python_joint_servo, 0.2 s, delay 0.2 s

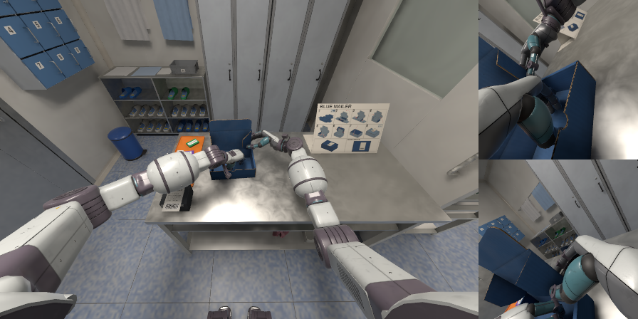R joints 38 13 -10 70 82 -55 7, 800 -56 927, -8 94 -34, 100 9 0, 27, tips 21 31 154, 29 79 155, 6 79 155. L joints 58 35 -73 94 30 -41 17, 719 23 827, 27 4 -96, -67 73 -15, 43, tips 19 -29 152, 30 -91 154, 6 -94 156. Torso joints 554. Base. Head 0 48. Camera 123 -1 1533, 67 0 -74, 0 -100 0
right.servo_j([0.661, 0.222, -0.180, 1.227, 1.433, -0.963, 0.128])
right.gripper.move(0.027)
right.move_thumb(0.021, 0.031, 0.154)
right.move_index(0.029, 0.079, 0.155)
right.move_middle(0.006, 0.079, 0.155)
left.servo_j([1.007, 0.605, -1.267, 1.633, 0.530, -0.718, 0.299])
left.gripper.move(0.043)
left.move_thumb(0.019, -0.029, 0.152)
left.move_index(0.030, -0.091, 0.154)
left.move_middle(0.006, -0.094, 0.156)
torso.move(0.554)
base.move(0.000, 0.000, 0.000)
head.move(-0.001, 0.835)

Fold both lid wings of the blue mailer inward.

right.servo_j([0.682, 0.214, -0.233, 1.224, 1.427, -0.915, 0.157])
right.gripper.move(0.020)
right.move_thumb(0.021, 0.029, 0.153)
right.move_index(0.029, 0.068, 0.155)
right.move_middle(0.006, 0.069, 0.155)
left.servo_j([0.971, 0.606, -1.253, 1.626, 0.449, -0.671, 0.323])
left.gripper.move(0.051)
left.move_thumb(0.023, -0.020, 0.155)
left.move_index(0.030, -0.092, 0.155)
left.move_middle(0.006, -0.092, 0.155)
torso.move(0.552)
head.move(0.001, 0.835)
